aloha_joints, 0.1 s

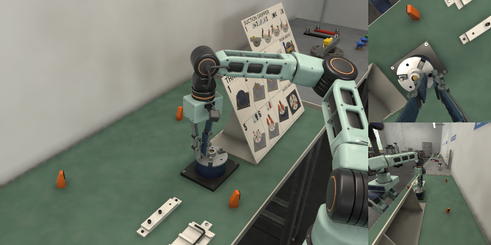R joints 66 75 103 109 109 -97 -115, 464 -75 942, 0 0 -100, 32 95 0, 16. Torso joints 295. Base. Camera -5 614 1573, 51 -67 -54, -79 -61 0
[1.153, 1.312, 1.799, 1.908, 1.894, -1.689, -2.006, 0.11, 0.295, 0.000, 0.000, 0.000]

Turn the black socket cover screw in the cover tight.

[1.155, 1.321, 1.786, 1.918, 1.883, -1.677, -2.008, 0.11, 0.295, 0.000, 0.000, 0.000]
